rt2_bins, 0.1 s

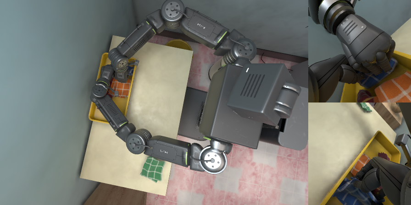R 536 -60 67, 2 -36 -93, -6 93 -37, 0, tips 11 27 104, 18 39 104, 3 39 105, -11 39 103, -23 40 92. L 610 -66 70, 3 -36 -93, -6 93 -36, 0, tips 14 -39 104, 17 -51 105, 5 -46 105, -10 -43 102, -23 -44 92. Base. Camera 330 114 995, 2 -7 -100, -96 -27 0

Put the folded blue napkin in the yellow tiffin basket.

0 128 130 125 125 128 128 255 128 128 128 128 128 128 128 128 128 128 128 128 128 128 128 128 131 126 125 128 128 255 128 128 128 128 128 128 128 128 128 128 128 128 128 128 128 128 128 128
